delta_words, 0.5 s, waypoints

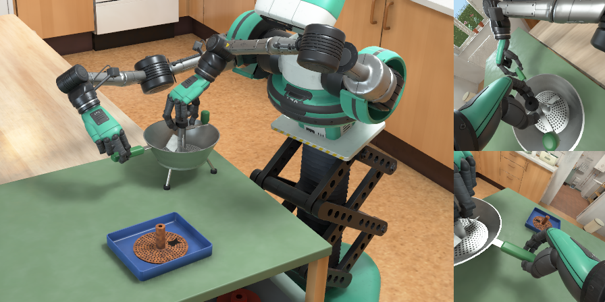R -243 917 1676, 22 96 15, 59 0 -80, 19, tips 15 29 124, 24 62 126, 7 63 125, -10 43 56, -22 42 51. L -91 877 1788, 1 100 1, 88 -2 47, 37, tips 15 -21 125, 24 -73 126, 7 -73 125, -10 -40 66, -21 -39 59. Base. Camera 1034, 1 47 88, 100 -3 0

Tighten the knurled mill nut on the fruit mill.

R right 0 tipaway 0 close 15t502521493i498488496m499492497r500499500l500500500 L up 1 away 2 tipnear 1 ccw 41 close 26t500494500i500507500m500510500r500500500l500500500 B500500500
